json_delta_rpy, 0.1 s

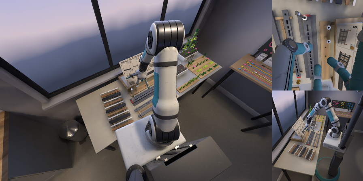R 539 -110 273, 6 13 -99, 68 -73 -5, 45, tips 0 -31 146, 112 -37 130, 18 24 146, -18 24 147, -109 -35 132. Base. Camera 7 157 1015, 50 -22 -83, -41 -91 0

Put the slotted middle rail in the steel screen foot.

{"arm": {"position": {"x": -4.8, "y": -3.9, "z": -6.7}, "rotation": {"roll": -0.2, "pitch": 0.6, "yaw": -4.0}}}
